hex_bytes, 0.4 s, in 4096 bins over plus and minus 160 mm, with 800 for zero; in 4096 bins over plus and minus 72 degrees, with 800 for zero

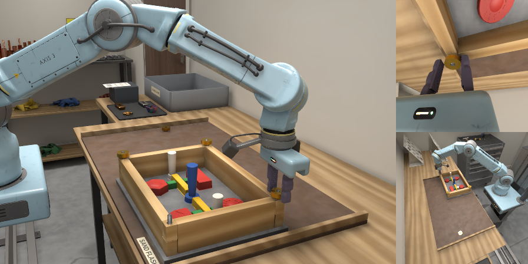R 152 346 694, 0 100 0, -38 0 93, 37. Base. Camera 445, 0 32 95, 100 -1 0

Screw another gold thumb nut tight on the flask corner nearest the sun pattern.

8917C18037FE80333E7E2800800800
